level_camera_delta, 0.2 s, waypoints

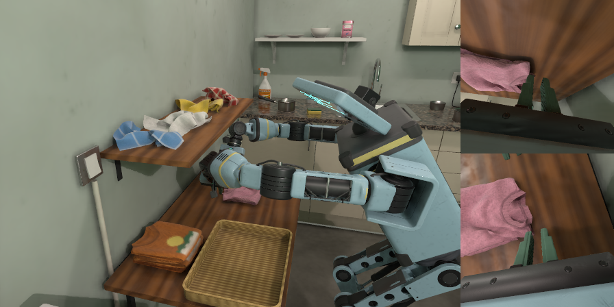R -19 623 1338, -23 83 -50, -95 -8 30, 14. L -57 627 1165, 7 82 56, -97 -7 21, 14. Base. Camera 1491, 0 37 93, 100 1 0

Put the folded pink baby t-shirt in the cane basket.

R511487497502504506500 L502489482502497503500
